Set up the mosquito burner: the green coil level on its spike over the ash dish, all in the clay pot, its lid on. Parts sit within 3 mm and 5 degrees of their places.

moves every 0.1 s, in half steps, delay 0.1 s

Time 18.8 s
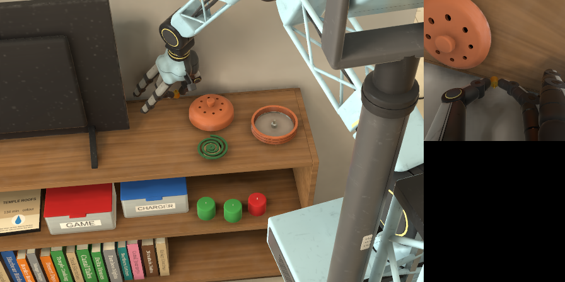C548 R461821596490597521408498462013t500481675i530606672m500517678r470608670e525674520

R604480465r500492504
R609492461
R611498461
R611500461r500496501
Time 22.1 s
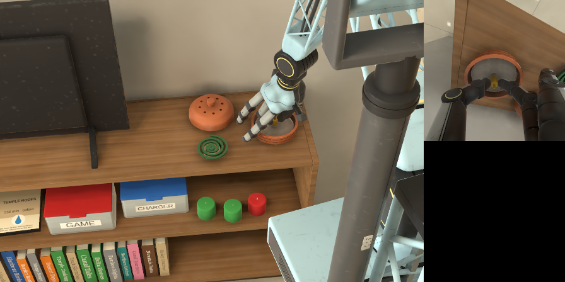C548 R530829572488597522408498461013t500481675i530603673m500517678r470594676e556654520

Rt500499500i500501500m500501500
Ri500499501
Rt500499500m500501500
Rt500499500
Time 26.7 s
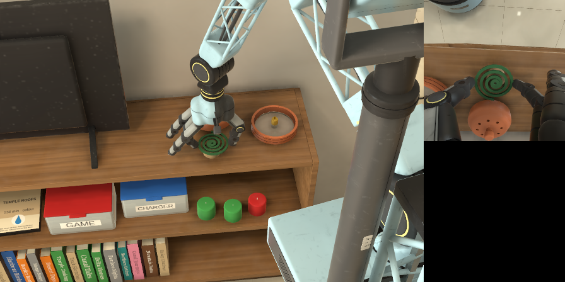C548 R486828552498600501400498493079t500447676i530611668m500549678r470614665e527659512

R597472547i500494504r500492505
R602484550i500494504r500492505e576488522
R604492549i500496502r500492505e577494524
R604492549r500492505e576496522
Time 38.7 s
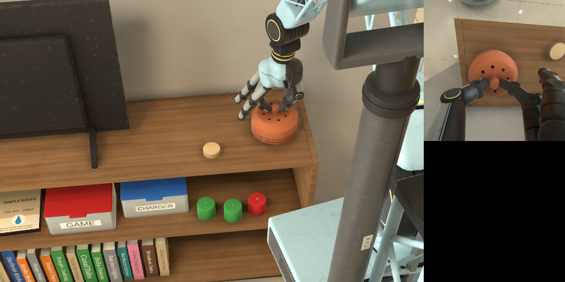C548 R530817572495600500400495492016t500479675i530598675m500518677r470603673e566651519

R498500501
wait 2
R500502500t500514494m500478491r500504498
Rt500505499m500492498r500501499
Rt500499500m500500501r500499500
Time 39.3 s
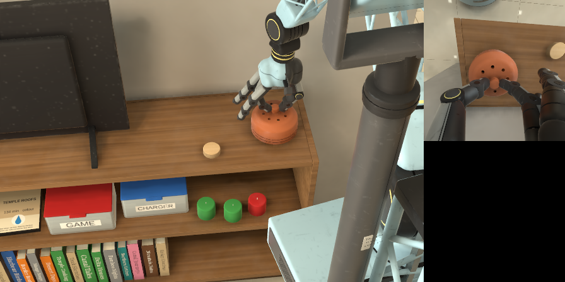C548 R530817572495600500400495492016t500479675i530598675m500518677r470604673e566651519

Rm500501500r500499501
R500504500t500499500
Rm500501499
Rt500497500i500503498m500503500r500502499
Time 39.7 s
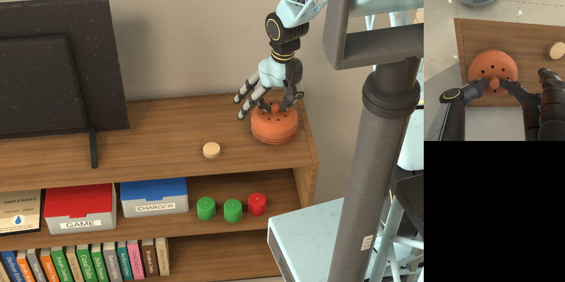C548 R530817572495600500400495492020t500477676i530598675m500520678r470604673e566651519

R500500500498500501500t500492500i500511494m500507500r500508495
R500486500t500488500i500516490m500509500r500514490
R502468499i500516490m500507500r500510492
R500442494t500496500i500512491r500506495
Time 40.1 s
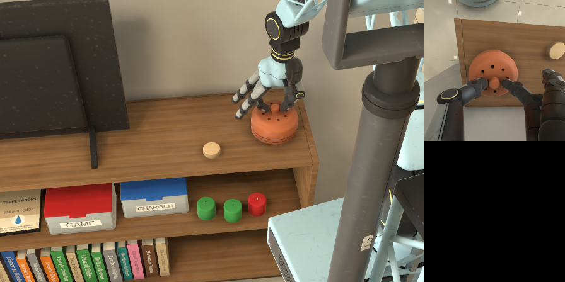C548 R530817572495600500400495492031t500472676i530607670m500526678r470610669e567651519

R502426485i500511491m500501500r500505496
R503422470i500506495r500507495
R505432456t500501500i500505496
R504450459t500501500i500505496
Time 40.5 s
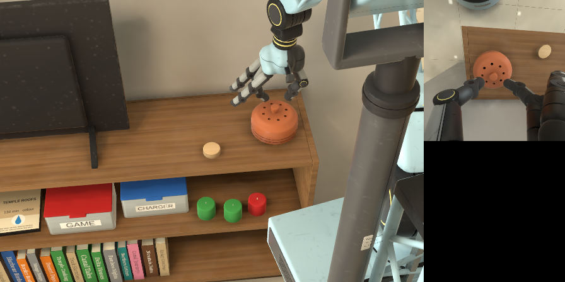C548 R530803569494600500400494492039t500467676i530618663m500530678r470615666e569641511

R503468470i500504496r500507494
R501484483
R500490494i500503497
Rr500502498
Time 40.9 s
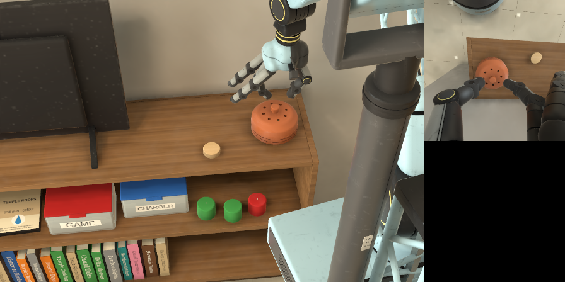C548 R531795563494600500400494492039t500468676i530621660m500530678r470623659e571634504

Ri500503497
Ri500503497
Rr500502498
Ri500503497
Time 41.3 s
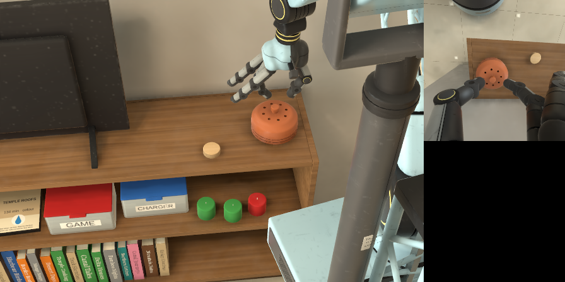C548 R531795562494600500400494492039t500468676i530620661m500530678r470623659e571634504

hold
Ri500503497
Ri500503497
Ri500506494
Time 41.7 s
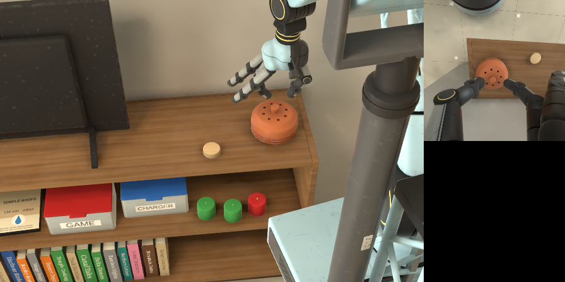C548 R531795562494600500400494492039t500468676i530619662m500530678r470622659e571634504

hold
hold
hold
hold
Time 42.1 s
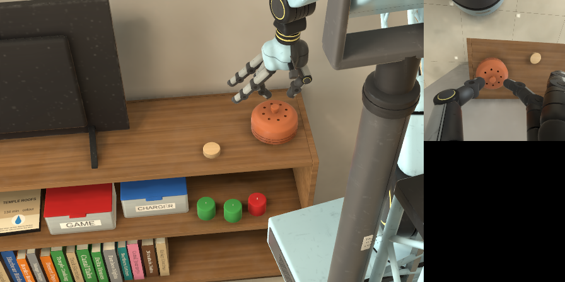C548 R531795562494600500400494492039t500468676i530618663m500530678r470622659e571634504

done
